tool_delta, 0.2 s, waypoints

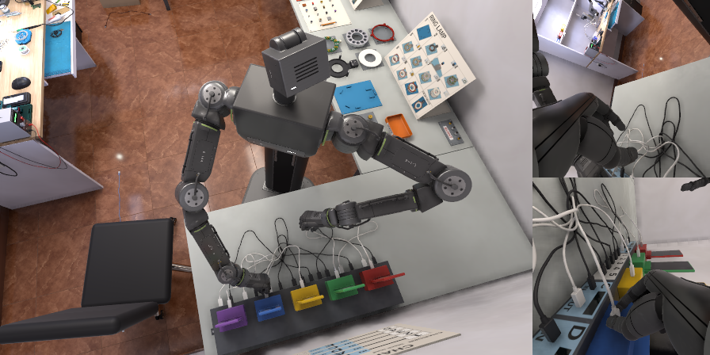R -13 1214 36, 28 76 -59, 94 -9 33, 1, tips 15 29 104, 14 49 106, 6 38 52, -8 36 47, -19 35 43. L 141 1094 253, -15 94 -31, 90 0 -43, 16, tips 12 -20 105, 13 -59 105, 5 -37 62, -8 -34 55, -18 -32 50. Base. Camera 2103, -1 93 38, 100 1 0

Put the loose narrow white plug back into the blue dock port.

R501500499500500500501t500500500i499501500m500500500r500499500l500500500 L500500500500500500501t500501499i500500500m500500500r500500500l501500499 B500500500
